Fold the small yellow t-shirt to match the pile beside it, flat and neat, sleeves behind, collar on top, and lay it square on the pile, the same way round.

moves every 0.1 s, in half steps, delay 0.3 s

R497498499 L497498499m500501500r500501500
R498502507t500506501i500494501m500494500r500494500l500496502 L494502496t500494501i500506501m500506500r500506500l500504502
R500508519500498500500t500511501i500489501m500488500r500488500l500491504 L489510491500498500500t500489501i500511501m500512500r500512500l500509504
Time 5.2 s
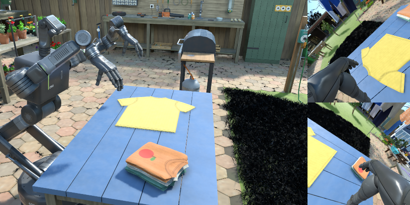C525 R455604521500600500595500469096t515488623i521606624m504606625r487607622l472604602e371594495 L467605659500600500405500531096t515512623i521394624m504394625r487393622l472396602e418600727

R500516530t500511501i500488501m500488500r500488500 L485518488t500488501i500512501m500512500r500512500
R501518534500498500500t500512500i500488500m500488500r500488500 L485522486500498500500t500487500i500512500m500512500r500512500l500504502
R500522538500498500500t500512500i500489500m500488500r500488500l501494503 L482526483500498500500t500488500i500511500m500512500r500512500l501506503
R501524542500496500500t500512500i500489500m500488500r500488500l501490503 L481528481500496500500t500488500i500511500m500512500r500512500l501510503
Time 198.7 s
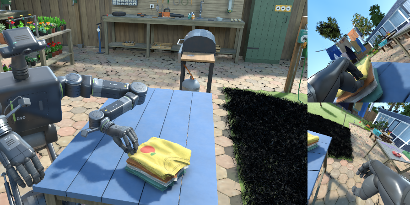C525 R422624395514598511579495439035t515522624i521572625m504572625r488573621l473574609e319601406 L484657470557573463439568540003t515467625i521449626m504448627r487452621l473451610e483631565

Lt502482494m501508496
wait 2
Li498511496
hold
L500496500
L498492501
L497494497501498502500
L494496496m501507497
L491496492500498500500
L491496492
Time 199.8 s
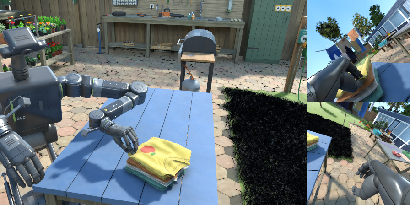C525 R422624395514598511579495439035t515522624i521572625m504572625r488573621l473574609e319601406 L484656470557573463439568540002t514466625i520449626m504449626r487452621l473451610e483631565

L493498492500496500500
L494498494
L492498494
L492498494500498500500
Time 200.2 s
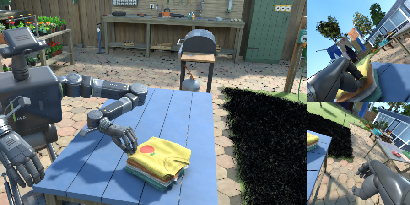C525 R422624395514598511579495439035t515522624i521572625m504572625r488573621l473574609e319601406 L483656469557573464438568539002t514466625i520449626m504449627r487452621l473451610e484632562

hold
L497498499
Le501494497
hold
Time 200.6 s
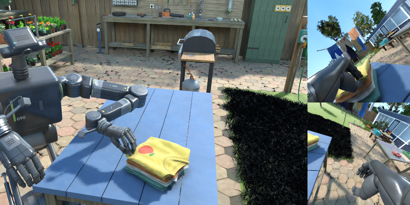C525 R422624395514598511579495439035t515522624i521572625m504572625r488573621l473574609e319601406 L482656467558574465437568538002t514466625i520449626m504449627r487452621l473451610e484633559

hold
L496498501501500502500
L494498502503500503500t502486495i500507497m500503497r500497501l499497500
L494496502504500505500t501497498i501495500m500493499r499488501l498490501
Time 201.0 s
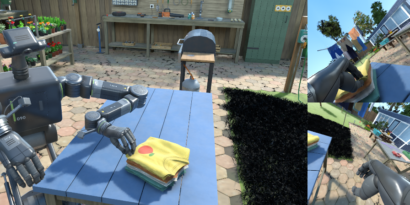C525 R422624395514598511579495439035t515522624i521572625m504572625r488573621l473574609e319601406 L482656467558574465437568538002t514466625i520449626m504449627r487452621l473451610e484632558

L495498504504500505500t501507499i501484500m500483499r500483501l498477501
L495498504504500505500t501510500i500482501m500486499r500481501l500482500
L495496504504500505500t500511501i500482499m500487500r501489499l501490499
L494496502502500506500t500505500i500491499m500494500r500494499l502495499
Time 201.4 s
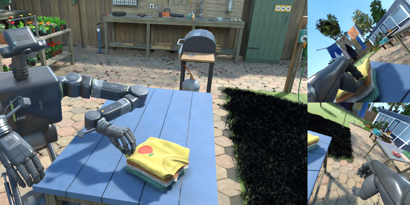C525 R422624395514598511579495439035t515522624i521572625m504572625r488573621l473574609e319601406 L482656467556575466435566539004t514467625i521449626m504447626r487449622l472448610e484632558

L494498502502500506500i500497499m500497500
L495498504504500505500
L495496504504500505500i500501500r500499500
L495496504504500505500
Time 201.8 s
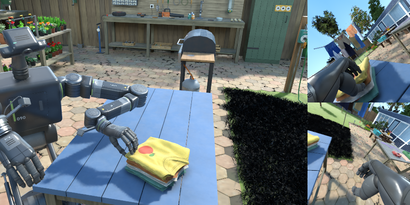C525 R422624395514598511579495439035t515522624i521572625m504572625r488573621l473574609e319601406 L481656468553578468433562540032t515476625i521429626m504430625r488431622l472430610e484631558

L495494504504500505500
L493486504504500505500
L493476504504500505500
L493466504504500505500
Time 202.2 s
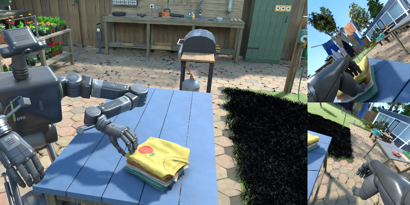C525 R422624395514598511579495439035t515522624i521572625m504572625r488573621l473574609e319601406 L480656469550581470430558542031t515476624i521430626m504430625r487430622l473428610e484631558

L496460508504500507500
L501456510506502511500
L508456512509504514500e503466522
L517452513510506516500e500462530
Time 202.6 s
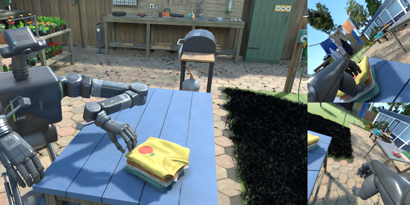C525 R422624395514598511579495439035t515522624i521572625m504572625r488573621l473574609e319601406 L479652469547584472428554543031t515476624i521430626m504430625r487429622l473428610e485629558

L525452517511506515500
L535450522512508517500
L540454524512508517500
L542456524510508518500
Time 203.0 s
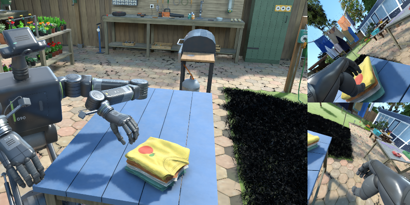C525 R422624395514598511579495439035t515522624i521572625m504572625r488573621l473574609e319601406 L480644472538589476425545548031t515476624i521430626m504430625r487429622l473428610e485622562

L542458524512508517500
L543464526511506515500
L543468526511506513500
L544470523511508513500
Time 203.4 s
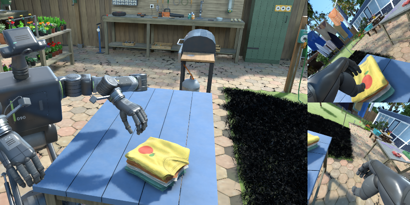C525 R422624395514598511579495439035t515522624i521572625m504572625r488573621l473574609e319601406 L488634477525595482423531556031t515476624i521430626m504430625r487429622l473428610e484617571

L543472521511508513500
L543478521510506511500
L541480520510506509500
L538482519510506509500
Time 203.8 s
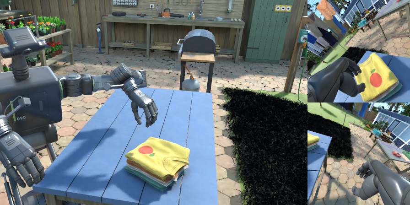C525 R422624395514598511579495439035t515522624i521572625m504572625r488573621l473574609e319601406 L497628482513599489423517562031t515476624i521430626m504430625r487429622l473428610e482615575

L534486518509506508500
L530488515506504506500
L523490511504502505500
L513494506503502503500
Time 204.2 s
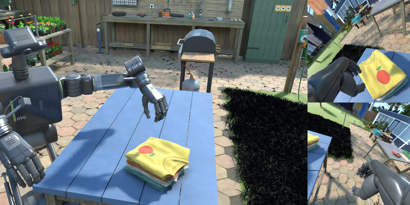C525 R422624395514598511579495439035t515522624i521572625m504572625r488573621l473574609e319601406 L506624487505600496425506566031t515476624i521430626m504430625r487429622l473428610e482614575

hold
hold
hold
hold
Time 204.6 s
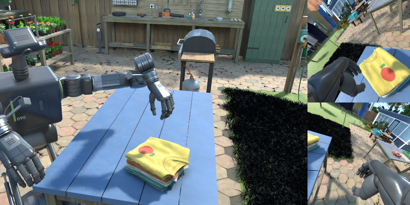C525 R422624395514598511579495439035t515522624i521572625m504572625r488573621l473574609e319601407 L511623489500600500427500568031t515476624i521430626m504430625r487429622l473428610e483613574

L497498492500504500500t500503500i500497500m500497500r500497500l500497500
L497498484502510499500t500509500i500491500m500492500r500491500l500491500
L495498479502514499500t500514500i500486500m500487500r500487500l500488500e504494482
L494498477501516497500t500517500i500484500m500484500r500485500l500487500e503492484
L495498474501518497500t500518500i500483500m500482500r500483500l500487498
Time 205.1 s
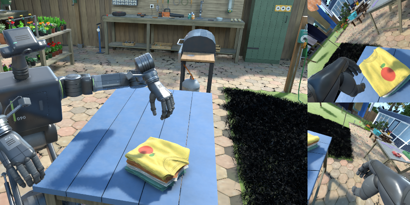C525 R422624395514598511579495439035t515522624i521572625m504572625r488573621l473574609e319601406 L511623489500600500428500569032t515477624i521430626m504429625r487429622l473427610e483613573

L495498472502520499500t500513500i500488500r500487500
L494502470504522499500l500493497
L493502467503524497500
L495502466503524497500l500497499
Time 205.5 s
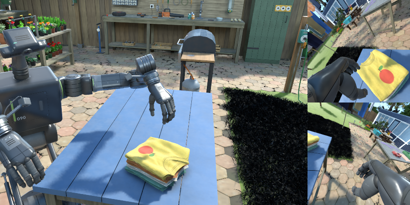C525 R422624395514598511579495439035t515522624i521572625m504572625r488573621l473574609e319601407 L511623484501600501436500577069t515495624i521411626m504411626r487411622l472410609e484612570

L494502464503526497500l500499500
L494504464504526499500
L494506464504528499500
L493508462503530497500
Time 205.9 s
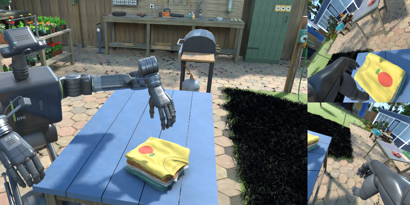C525 R422624395514598511579495439035t515522624i521572625m504572625r488573621l473574609e319601407 L511624477503600504450498587083t515502624i521405626m504404625r487404622l472403606e485613564

L493508462503530497500l500499500
L494508464504530499500
L494510464504530499500
L494510464503532497500
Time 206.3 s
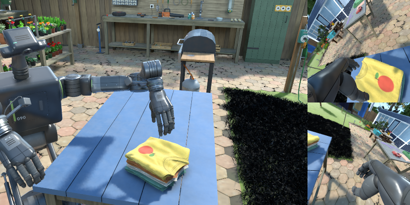C525 R422624395514598511579495439035t515522624i521572625m504572625r488573621l473574609e319601407 L510626469505600506469496595083t515502624i521405626m504404625r487404622l472404606e485613556

L494512464503532497500
L493514462503532497500
L493516462503532497500
L493518462504530499500
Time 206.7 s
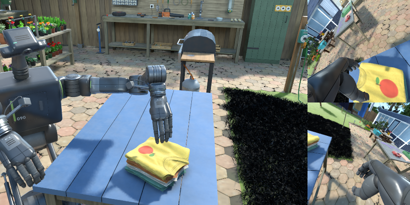C525 R422624395514598511579495439035t515522624i521572625m504572625r488573621l473574609e319601407 L510629461508599508491493599083t515502624i521405626m504404625r487404622l473404607e485613548

L492522465504530499500
L493526467503530497500e491498455
L494526468503528497500
L497526472503526497500
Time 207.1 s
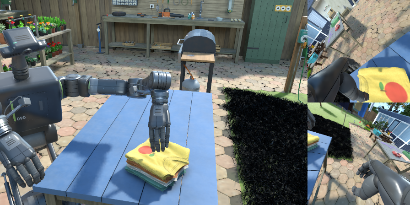C525 R422624395514598511579495439035t515522624i521572625m504572625r488573621l473574609e319601407 L509632453511599508514491599083t515502624i521405626m504404625r487404622l473404607e484614538

L496528476504526499500
L497530484504526499500
L498530488504524499500
L500530494504520499500
